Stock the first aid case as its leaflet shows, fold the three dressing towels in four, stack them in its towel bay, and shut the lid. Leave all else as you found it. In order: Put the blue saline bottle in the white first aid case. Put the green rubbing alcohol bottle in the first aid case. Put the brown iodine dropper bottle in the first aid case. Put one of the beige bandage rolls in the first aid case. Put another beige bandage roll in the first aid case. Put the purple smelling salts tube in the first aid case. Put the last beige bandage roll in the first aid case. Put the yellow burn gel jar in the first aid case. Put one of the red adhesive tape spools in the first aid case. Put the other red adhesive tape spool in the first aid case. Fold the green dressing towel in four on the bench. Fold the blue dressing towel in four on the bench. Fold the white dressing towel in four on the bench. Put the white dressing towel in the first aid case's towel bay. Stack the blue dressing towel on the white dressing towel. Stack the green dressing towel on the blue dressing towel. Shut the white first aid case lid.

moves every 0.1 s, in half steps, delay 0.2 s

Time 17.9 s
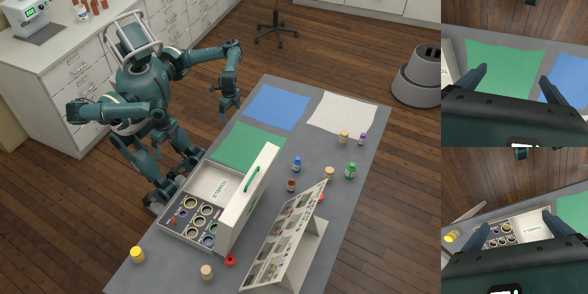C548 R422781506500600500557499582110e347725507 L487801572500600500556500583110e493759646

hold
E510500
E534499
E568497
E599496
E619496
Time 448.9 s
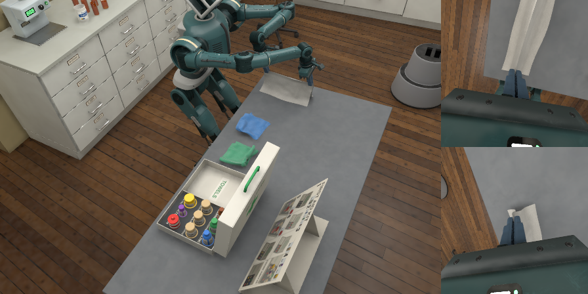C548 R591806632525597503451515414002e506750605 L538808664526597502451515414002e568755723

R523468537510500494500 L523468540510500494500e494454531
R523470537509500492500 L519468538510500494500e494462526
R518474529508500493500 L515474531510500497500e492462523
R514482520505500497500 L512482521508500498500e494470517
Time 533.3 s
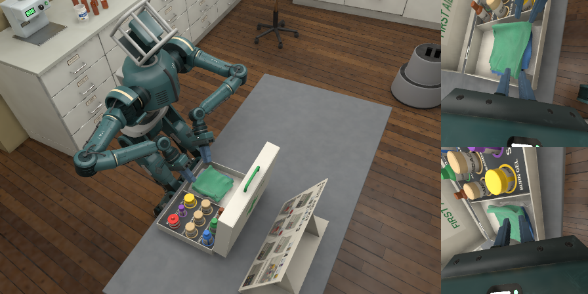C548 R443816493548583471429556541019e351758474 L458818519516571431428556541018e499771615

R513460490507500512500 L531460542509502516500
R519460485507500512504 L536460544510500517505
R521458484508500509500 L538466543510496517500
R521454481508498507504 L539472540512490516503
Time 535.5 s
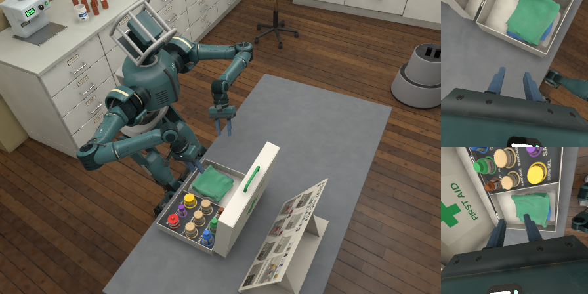C548 R454787481537592489419538545038e360748472 L479802542503587451405517525038e507758638

hold
hold
hold
hold
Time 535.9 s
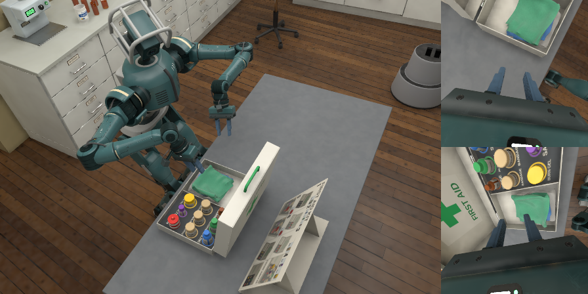C548 R454787481537592489419538545038e360748472 L479802542503587451405517525038e507758638

hold
hold
R501498498 L500500503500498500503
R507484493500500497500 L504496512502496501500
R515466486499498494497 L508492523504494505500
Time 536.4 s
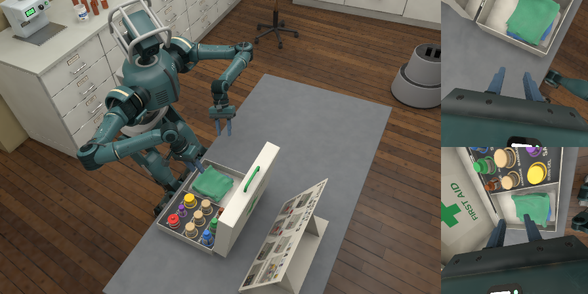C548 R454787481537592489419538545038e360748472 L479802542503587451405517525041e507758638

R522446476499498492500 L512488538505492506500
R528430468497500490500 L515486548507490507500
R530422468498498489500 L516484553507490510500
R534420465498498489496 L517484556509490511503e500486552
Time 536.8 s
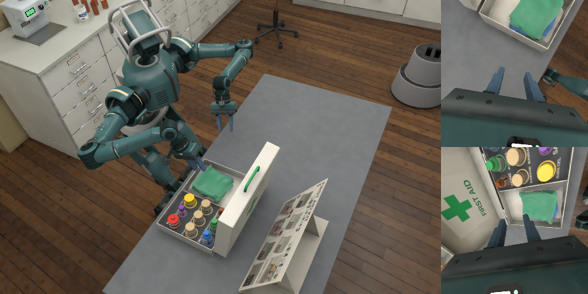C548 R458778477541590489421542544035e362747472 L481800548502589454403513520041e507758642

R537422462496498488500 L518484557509488511500
R539426462496498488500 L518486557510488510500
R544436462496500488500 L517488556509488509500
R547450465497500490497 L514490549507490505500
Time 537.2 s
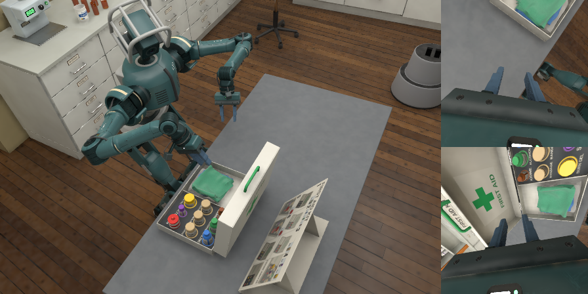C548 R467759468550586488424550542031e369740473 L486796562498592461401502511044e507755656

R548464463497498490500e536478508 L515492545504490501500
R548474463497500490500 L514492542504490501503
R549478466496500492500 L511494540504490501500
R550484467497500493500 L512494538504492501503
